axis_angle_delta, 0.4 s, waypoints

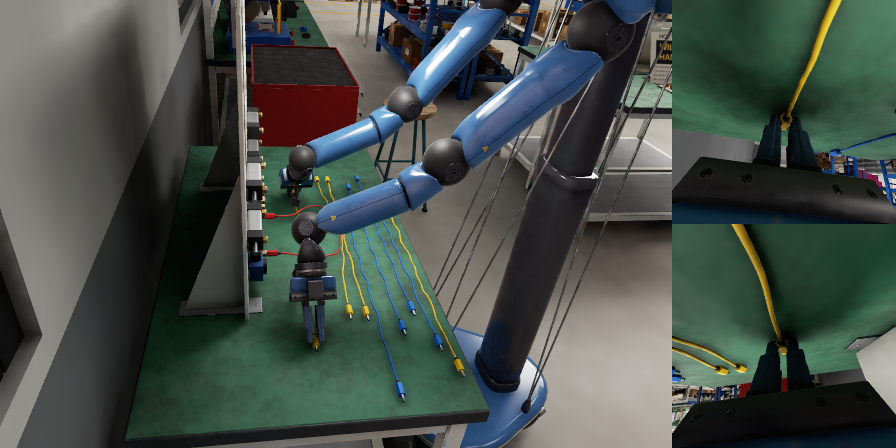R 597 -269 20, 4 -64 -77, 100 7 0, 13. L 602 360 21, -2 64 -77, -100 -4 0, 13. Base. Camera 729 1107 783, -17 -83 -54, -99 15 7

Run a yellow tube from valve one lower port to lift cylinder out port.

right position: -11.2 0.9 4.5; rotation: 0.04 -0.06 1.00 1.4; gripper: 0.0
left position: -11.0 -0.7 4.4; rotation: 0.11 -0.04 -0.99 1.4; gripper: 0.0
base: 0.0 0.0 0.0
